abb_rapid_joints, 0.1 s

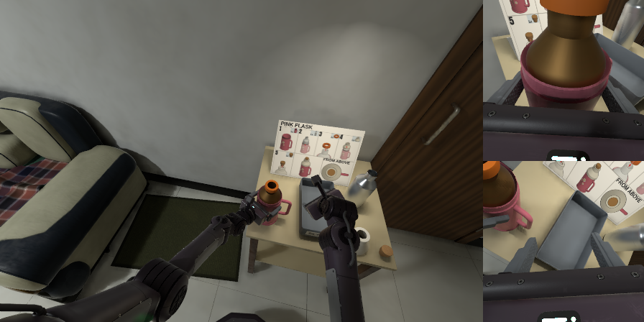R joints -9 -9 5 107 7 -58 -50, 536 -245 263, 64 -4 -77, 41 -83 38, 78. L joints 23 -9 -20 30 -21 16 -13, 599 -87 139, 70 -64 -31, -68 -73 0, 105. Torso joints 915. Base. Camera 135 2 904, 67 4 -74, 5 -100 0
T_ROB_R: MoveAbsJ [-8.8,-8.7,5.4,107.4,7.0,-57.6,-49.9], vmax, fine, tool0;
T_ROB_R: g_MoveTo 77.9;
T_ROB_L: MoveAbsJ [23.0,-8.7,-19.5,29.5,-21.1,15.6,-13.0], vmax, fine, tool0;
T_ROB_L: g_MoveTo 105.3;
Set_torso [914.7];
Set_base [0.0,0.0,0.0];

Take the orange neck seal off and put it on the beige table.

T_ROB_R: MoveAbsJ [-6.2,-8.5,-0.2,107.1,9.4,-62.0,-41.0], vmax, fine, tool0;
T_ROB_L: MoveAbsJ [22.8,-8.6,-19.5,30.0,-21.2,15.7,-13.0], vmax, fine, tool0;
T_ROB_L: g_MoveTo 94.0;
Set_base [0.0,-0.1,0.0];
